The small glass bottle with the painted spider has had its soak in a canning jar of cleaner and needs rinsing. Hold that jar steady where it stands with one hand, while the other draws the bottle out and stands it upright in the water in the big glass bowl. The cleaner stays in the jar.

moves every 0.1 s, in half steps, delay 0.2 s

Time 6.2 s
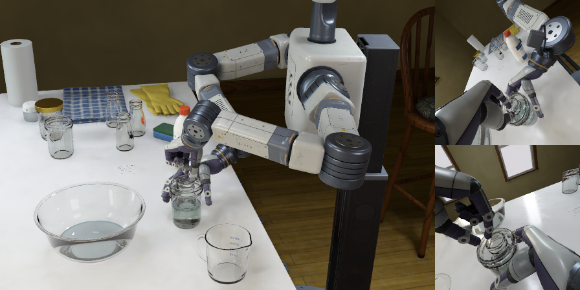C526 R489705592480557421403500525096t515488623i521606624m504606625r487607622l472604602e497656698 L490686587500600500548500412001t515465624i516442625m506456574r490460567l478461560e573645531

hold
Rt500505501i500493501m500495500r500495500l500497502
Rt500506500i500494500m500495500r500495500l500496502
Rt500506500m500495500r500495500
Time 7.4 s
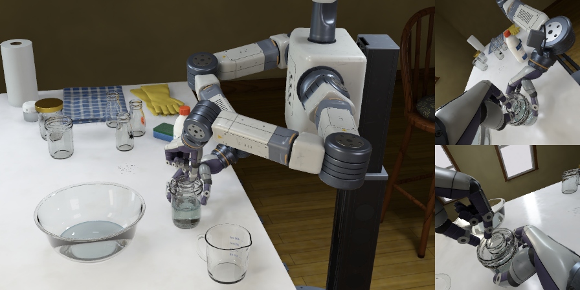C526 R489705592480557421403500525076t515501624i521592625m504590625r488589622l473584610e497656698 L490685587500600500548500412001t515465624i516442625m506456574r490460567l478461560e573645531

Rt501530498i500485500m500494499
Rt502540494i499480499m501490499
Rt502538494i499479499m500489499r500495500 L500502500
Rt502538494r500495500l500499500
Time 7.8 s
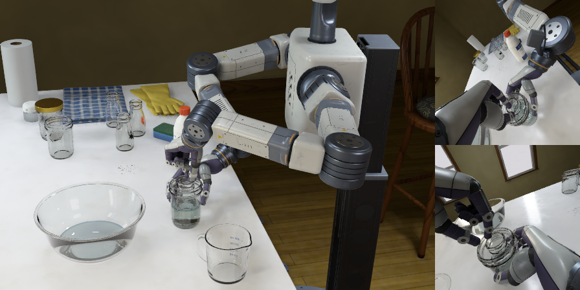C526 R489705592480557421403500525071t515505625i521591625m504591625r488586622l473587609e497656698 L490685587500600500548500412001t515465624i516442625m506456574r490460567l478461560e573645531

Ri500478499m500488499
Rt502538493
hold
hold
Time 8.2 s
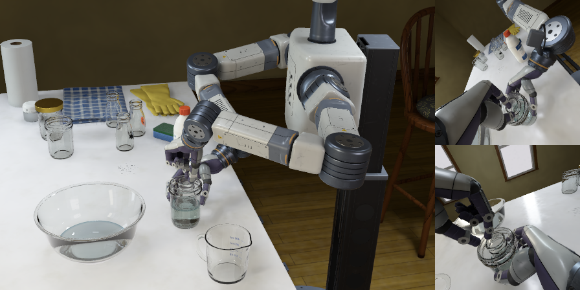C526 R489705592480557421403500525071t515505625i521592625m504591625r487586622l473586609e497656698 L490686587500600500548500412001t515465624i516442625m506456574r490460567l478461560e573645531

L501506502498502501500
Rt502539493i499477499m501487499r500495500l500499500 L501514502
L501520502
L500520500
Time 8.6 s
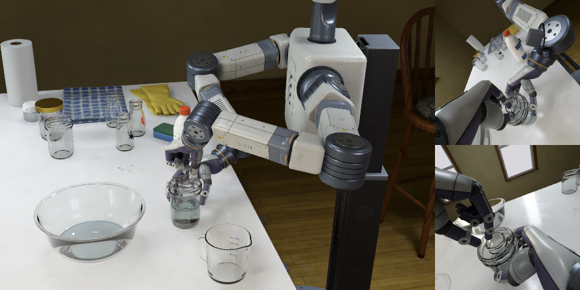C526 R489705592480558421403500525071t515505625i521592625m504591625r487586622l473586609e497656698 L490687587499600500547500412001t515465624i516442625m506456574r490460567l478461560e573645531

L499516503
L498512505
L498510505
L499510503
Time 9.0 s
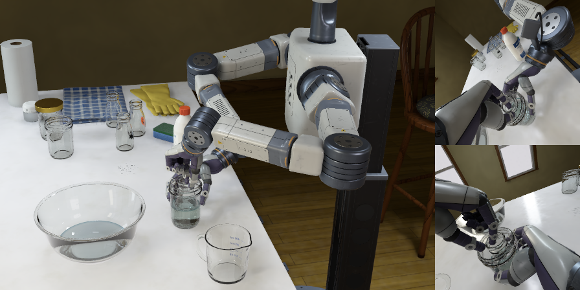C526 R489705592480558421403500525071t515505625i521592625m504590625r487586622l473585609e497656698 L490690587499600499547500412001t515465624i516442625m506456574r490460567l478461560e573645531

L498508501
L498506501
hold
hold
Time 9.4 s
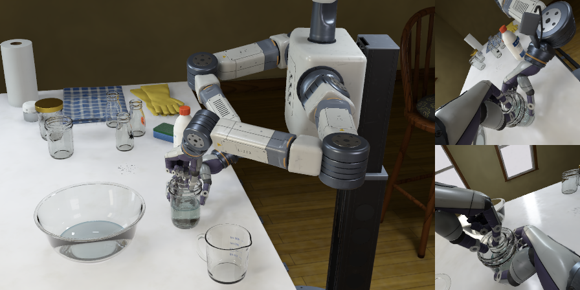C526 R489705592480558421403500525071t515505625i521592625m504590625r487586622l473585609e497656698 L490692588500600499547500412001t515465624i516442625m506456574r490460567l478461560e572645531

hold
Lt500495500i500504500
hold
Lt500495500
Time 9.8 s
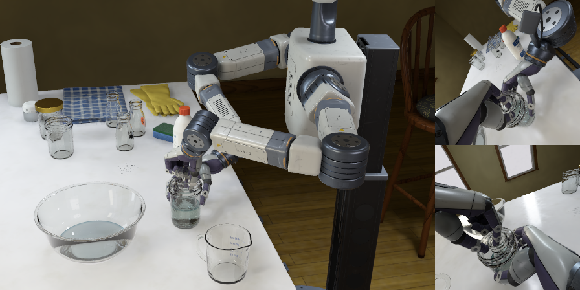C526 R489705592480558421403500525071t515505625i521592625m504590625r487586622l473585609e497656698 L490692588499600499547500412000t515465624i516442625m506456574r490460567l478461560e572645531

Lt500495500i501504500
Lt500497499i500503499r500500499l501500499
Lt500493497i501507497m500500497r500500497l501500497
Lt501492496i502508496
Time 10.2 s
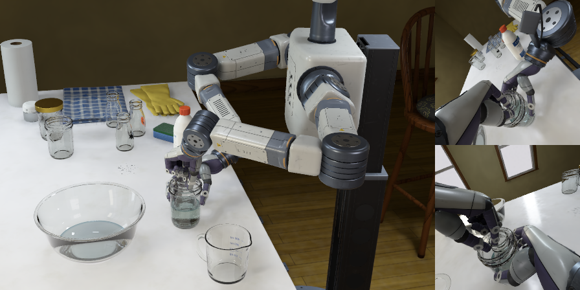C526 R489705592480558421403500525071t515505625i521592625m504590625r487586622l473585609e497656698 L490692588499600499547500412000t515460625i516445626m506456574r490460566l479461560e572645531

Lt501491497i502509497m501500497r500500497l501500497
Lm501500497r500500497l501500497
L502496499503500501500m500500497r500500497
L501492497506500504500m500500497r500500497l500500498
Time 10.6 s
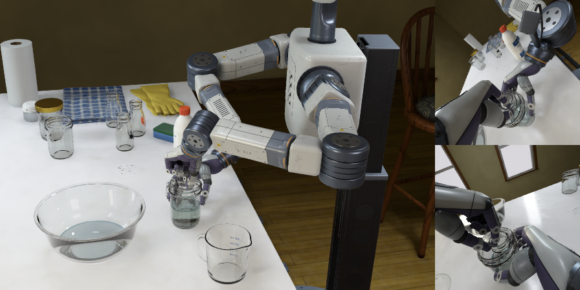C526 R489705592480558421403500525071t515505625i521592625m504590625r487586622l473585609e497656698 L490692588499600499547500412000t515460624i517446625m506456571r490460563l479461557e572645531

L502484495511500506500m500500497r500500497l500500498
L501480493515498508500
L502472490520498510500m500500497r500499497l500499498
L504460489526500512500e535538504
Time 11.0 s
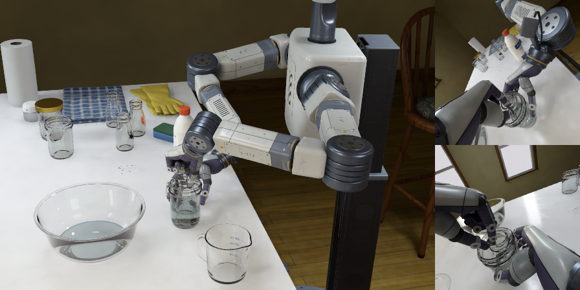C526 R489705592480558421403500525071t515505625i521591625m504590625r487586622l473585609e497656698 L490689587496600507547508412000t515459624i517446625m507456567r491460559l479461553e576647531

L504446489526500512500
L501434493519500509500t502492497m500499498r499499499l500499499
L501430497509500505500
R498500501 L500426500
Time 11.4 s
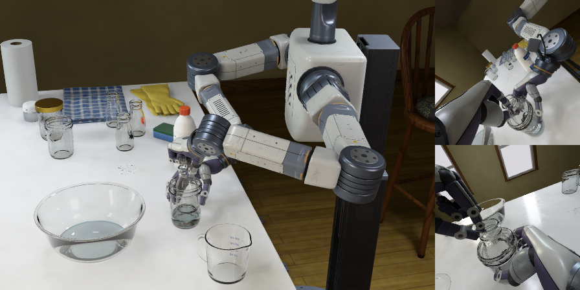C526 R489705592480558421403500525071t515505625i521592625m504590625r487586622l473585609e497657698 L490679586488597523546526415000t515459624i517446626m506456564r490459557l479460552e582653531

L500428500r500498499l500499499
L500432500
L500442500
L501458502502500499500
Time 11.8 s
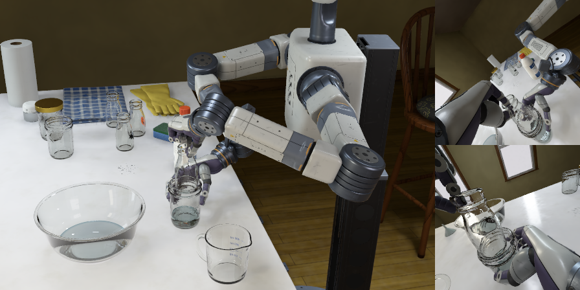C526 R489705592480557421403500525071t515505625i521591625m504590625r487586622l473585609e497657698 L490666586487596524546527415000t515459624i517446626m506455563r490458556l478458551e580652531

L500474500
hold
hold
Lt503492498
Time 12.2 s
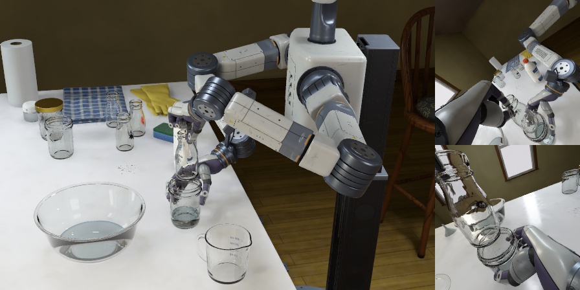C526 R489705592480557421403500525071t515505625i521591625m504590625r487586622l473585609e497657698 L490658586487596524546528416000t515459624i517446626m506455563r490457556l478458551e577649531

hold
hold
hold
hold
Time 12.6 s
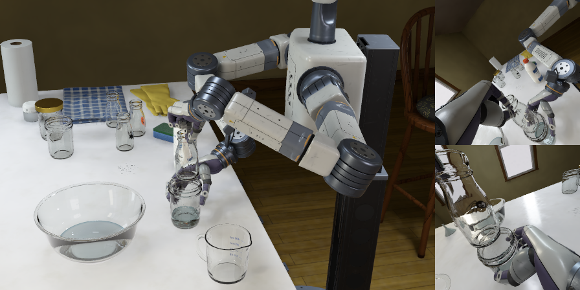C526 R489705592480558421403500525071t515505625i521592625m504590625r487586622l473585609e497657698 L490658586487596524546528416000t516459624i517446626m506455563r490457556l478458551e577649531

hold
hold
hold
L489498494500496500500
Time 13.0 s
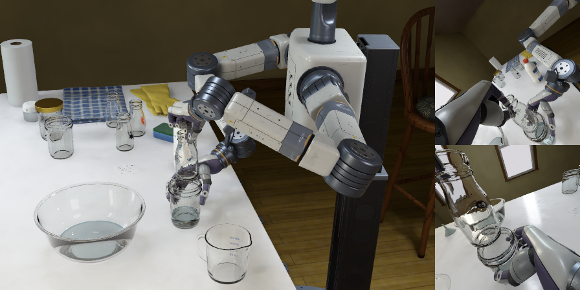C526 R489705592480558421403500525071t515505625i521591625m504590625r487586622l473585609e497657698 L490658586487596524546528416000t516459624i517446626m506455563r490457556l478458551e577649531

L476498487500492500500
L458498476501484502500
L440498466501476502500
L425498458501470502500
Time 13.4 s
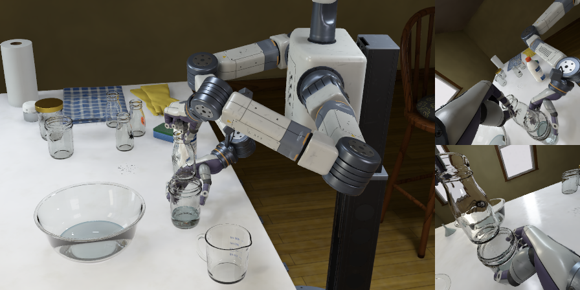C526 R489705592480558421403500525071t515505625i521591625m504590625r487586622l473585609e497657698 L486658583485596524551528419000t516459624i517446626m506455563r490457556l478458551e576647531

L415498451504466503500
L409498448504464503500
L407498447502462504500
L407498447502462504500
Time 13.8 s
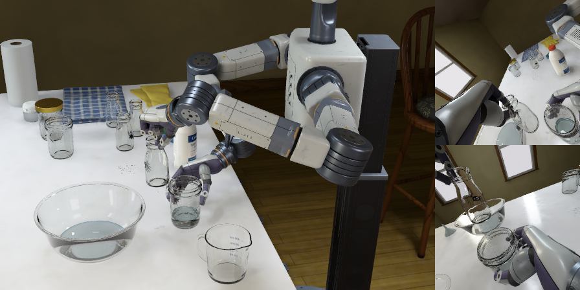C526 R489705592480558421403500525071t515505625i521592625m504590625r487586622l473585609e497657698 L469658573479595522568530433000t516459624i517446626m506455563r490457556l478458551e570640531

L407500448502464504500
L410512449502464504500e452470511
L415528451502466504500e457480511
L434558463501472502500
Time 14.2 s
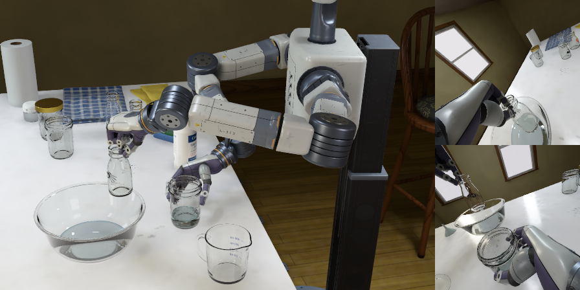C526 R489705592480558421403500525071t515505625i521591625m504590625r487586622l473585609e497656698 L449658562473595516582532453000t516459624i517446626m506455563r490457556l478458551e561632533

L455582475501480502500
L476598487e482504504
L493598494e490504502
L499584498
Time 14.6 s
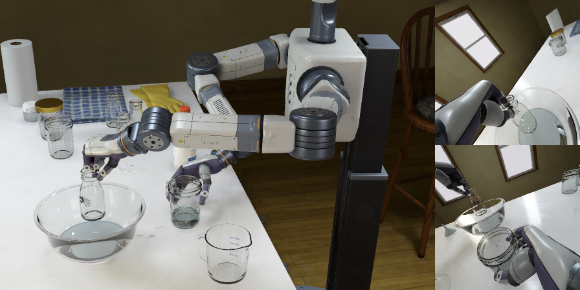C526 R489705592480558421403500525071t515505625i521591625m504590625r487586622l473585609e497656698 L439674556470595513588533465000t516459624i517446626m506455563r490457556l478458551e555631535

L502568499
L500548500
L500532500e492502502
L500520500
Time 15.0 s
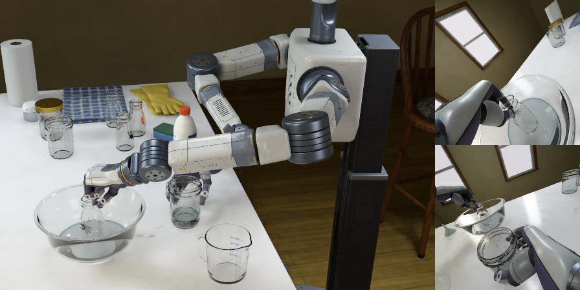C526 R489705592480558421403500525071t515505625i521591625m504590625r487586622l473585609e497657698 L439688556470594513588533465000t516459624i517446626m506455563r490457556l478458551e553633535

L500516500
hold
L500504500
hold
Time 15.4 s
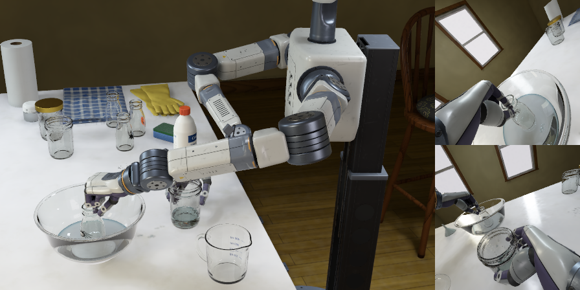C526 R489705592480558421403500525071t515505625i521591625m504590625r487586622l473585609e497656698 L439693556470594513588533465000t516459624i517446626m506455563r490457556l478458551e552634535

hold
Rt501530496i499483499m500490499r500496500 Lt502494498i500507497
Rt500510500i500494500m500497500r500499500 Lt501498499i500502499
Rt500499500i500501500m500501500r500501500l500501500 Lt500501500i500499500
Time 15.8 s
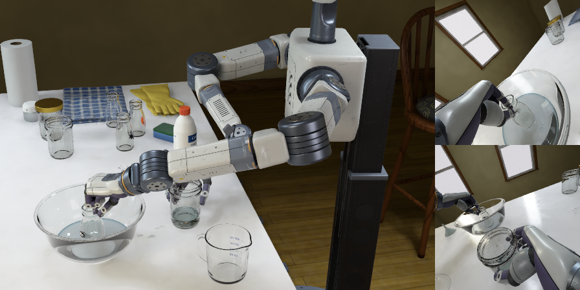C526 R489705592480558421403500525071t515505625i521592625m504590625r487586622l473585609e497656698 L439693556470594513588533465000t516459624i517446626m506455563r490457556l478458551e552634535

Rt500497500i500503500m500503500r500504500l500502500 Lt500503500i501497500
Rt500496500i500505500m500505500r500506500l500506500 Lt500505500i500495500
Rt500484498i500511499m500516500r500519500l500515495 Lt500509500i499493500m500502503r500502504l500502504
Ri500509500m500513500l500514494 Lt499506500i498495500m500503505r500501504l500501503
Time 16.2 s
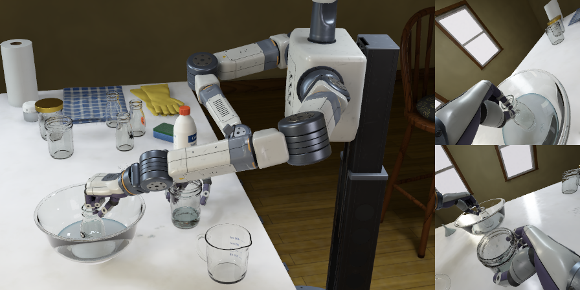C526 R489705592480557421403500525076t515502624i521594625m504593625r487588622l473587609e497656698 L439693556470594513588533465000t516461624i517443626m507455563r490457556l478458551e552634535

Rt500490499l499511494 Li499498500m500501507r500502507l501502505
Ri500503500r500504499 Lm500500504
Lm500500503r500500503l500500502
Rt500501500l500501500 Lm500500502r500500502l500500502
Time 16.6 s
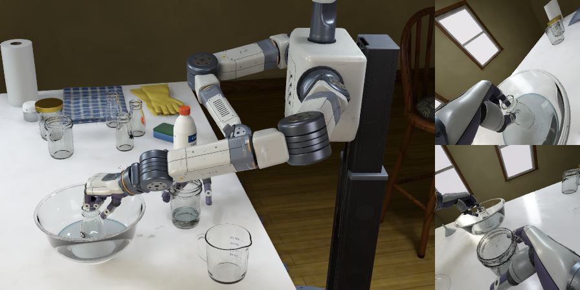C526 R489705592480557421403500525096t515487623i521604625m504606625r487606622l472603603e497656698 L439692556470594513588533465005t515468624i516438626m507458569r490459562l478460555e552634535

Lm500500502r500500502l501501502
Lm500500502l501501503
Lm500500502r500500502
hold
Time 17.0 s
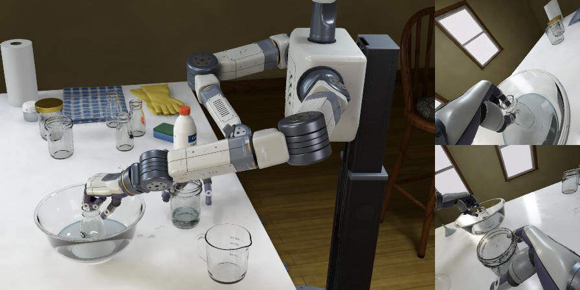C526 R489705592480557421403500525096t515488623i521604625m504606625r487607621l472605602e497656698 L439692556470594513588533465005t515468624i516438626m507458572r490459565l479461558e552634535

Lm500499501
Lm500499501
hold
hold
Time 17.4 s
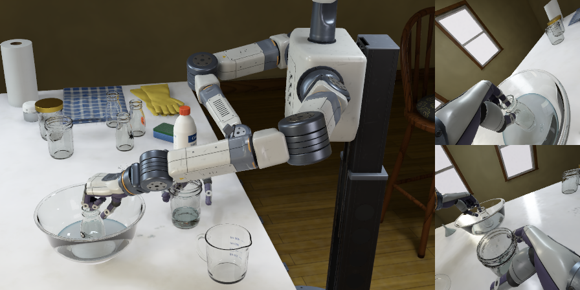C526 R489705592480557421403500525096t515488623i521604625m504606625r487607621l472605602e497656698 L439693556470594513588533465005t515468624i516438626m507457573r490459566l479461560e552634535

L500492500
R501500502 L500480500
R502494508 L500470500
R504486518 L503460501
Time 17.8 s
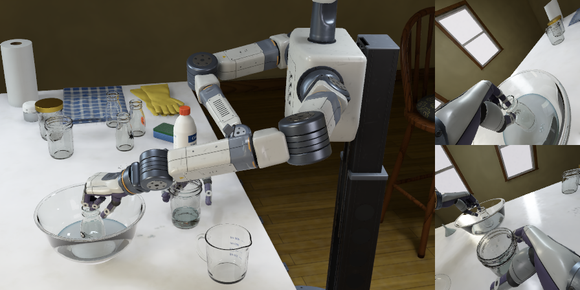C526 R489705592480557421403500525096t515488623i521604625m504606625r487607621l472605602e497656698 L439691556470594513588533465006t515468624i516438626m507457574r490459566l479461560e553633535

R508476532e489498529 L508446507
R513470542e486500542 L517434512
R516460557e484502556 L525434521
R517452565e483498563 L532442525
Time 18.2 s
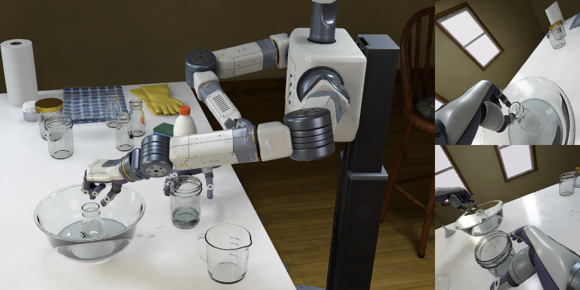C526 R490701598480558421403500525096t515488623i521604625m504606625r487607621l472605602e495656703 L440680557470594513588533465006t515468624i516438626m507457574r490459566l479461560e556630535

R513460556e488502554 L527456520
R509474538e493502537 L517472512
R505488515e496502520 L507486506500500500500
R502498504e499504507
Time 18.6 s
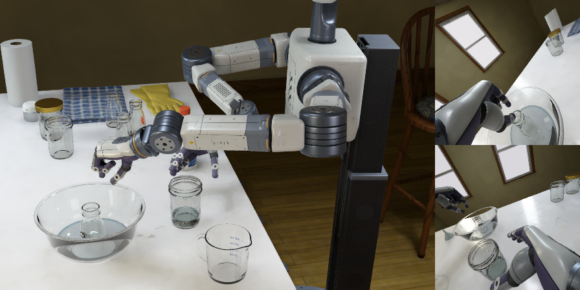C526 R493693610480557421403500525096t515488623i521604625m504606625r487607621l472605602e492656714 L446670561469594513588533465006t515468624i516438626m507457574r490459566l479461560e561629534

hold
R500500500
hold
hold
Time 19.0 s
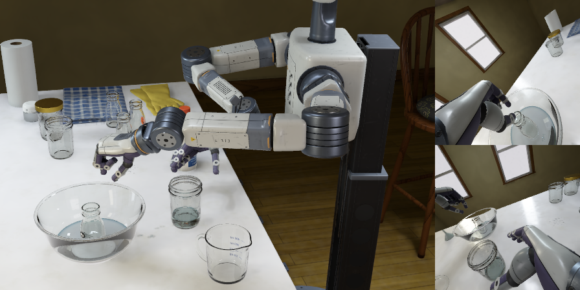C526 R493692610480557421403500525096t515488623i521604625m504606625r487607621l472605602e492656715 L446670561469594513588533466006t515468624i516438626m507457574r490459566l479461560e562629533

hold
hold
hold
hold
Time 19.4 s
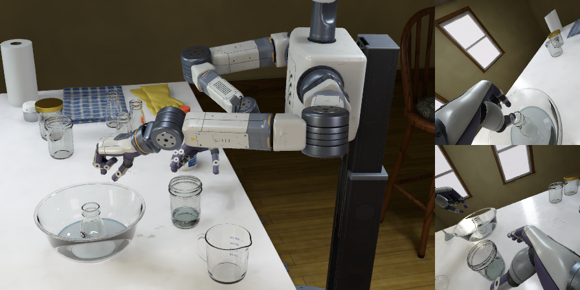C526 R493692610480557421403500525096t515488623i521604625m504606625r487607621l472605602e492656715 L446670561469594513588533466006t515468624i516438626m507457574r490459566l479461560e562629533

hold
hold
hold
hold
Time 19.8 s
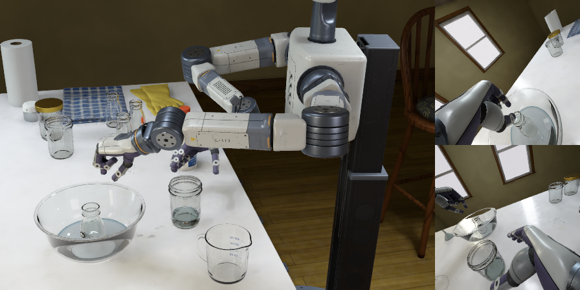C526 R493692610480557421403500525096t515488623i521604625m504606625r487607621l472605602e492656715 L446670561469594513588533466006t515468624i516438626m507457574r490459566l479461560e562629533

hold
hold
hold
hold
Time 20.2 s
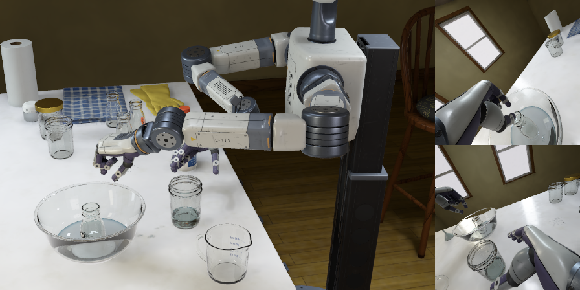C526 R493692610480557421403500525096t515488623i521604625m504606625r487607621l472605602e492656715 L446670561469594513588533466006t515468624i516438626m507457574r490459566l479461560e562629533

hold
hold
hold
hold
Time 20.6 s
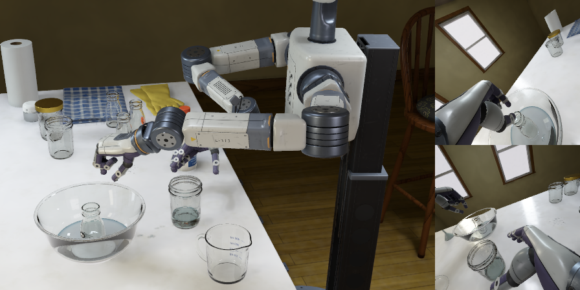C526 R493692610480557421403500525096t515488623i521604625m504606625r487607621l472605602e492656715 L446670561469594513588533466006t515468624i516438626m507457574r490459566l479461560e562629533

hold
hold
hold
hold
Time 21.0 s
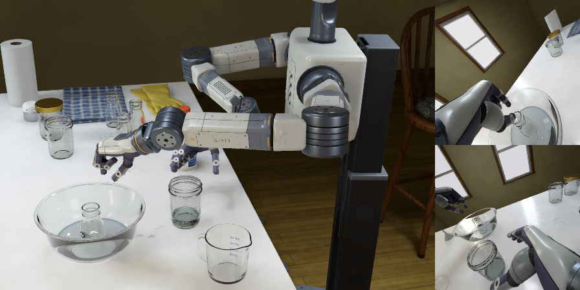C526 R493692610480557421403500525096t515488623i521604625m504606625r487607621l472605602e492656715 L446670561469594513588533466006t515468624i516438626m507457574r490459566l479461560e562629533

hold
hold
hold
hold
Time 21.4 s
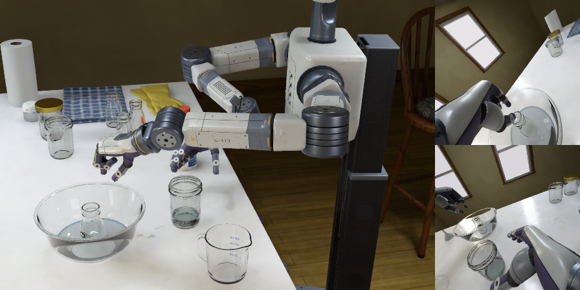C526 R493692610480557421403500525096t515488623i521604625m504606625r487607621l472605602e492656715 L446670561469594513588533466006t515468624i516438626m507457574r490459566l479461560e562629533

hold
hold
hold
hold
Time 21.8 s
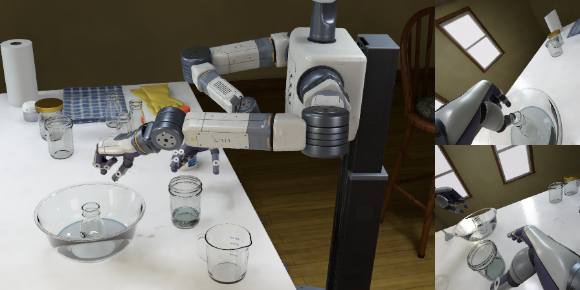C526 R493692610480557421403500525096t515488623i521604625m504606625r487607621l472605602e492656715 L446670561469594513588533466006t515468624i516438626m507457574r490459566l479461560e562629533

hold
hold
hold
hold
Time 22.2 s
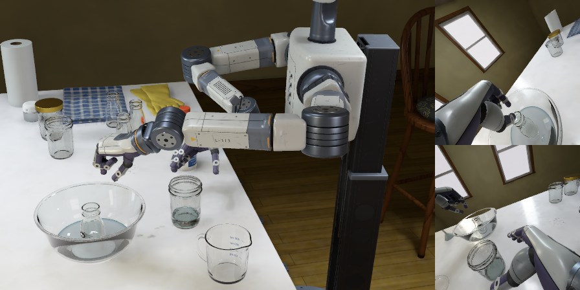C526 R493692610480557421403500525096t515488623i521604625m504606625r487607621l472605602e492656715 L446670561469594513588533466006t515468624i516438626m507457574r490459566l479461560e562629533

done
